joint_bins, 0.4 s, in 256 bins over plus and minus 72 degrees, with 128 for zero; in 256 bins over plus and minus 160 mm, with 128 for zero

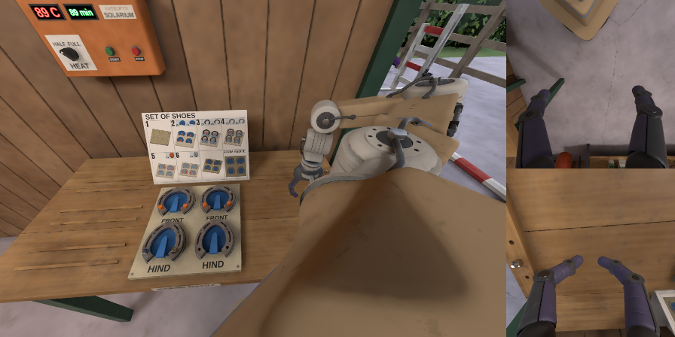R joints 88 108 -108 127 -73 -11 76, 142 -509 79, 0 1 -100, 85 52 1, 22, tips 0 -20 146, 0 19 147. L joints 100 49 -117 123 -70 -6 111, 306 313 97, 0 0 -100, -63 77 0, 126, tips 0 74 147, 0 -73 147. Torso joints 539. Base. Head -56 44. Camera 62 -70 612, 40 -60 -70, -83 -56 0

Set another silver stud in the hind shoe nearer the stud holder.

119 155 132 107 137 139 75 44 128 128 128 128 128 128 129 128 128 129 127 129 129 255 128 128 128 128 128 128 125 128 128 128 128 128
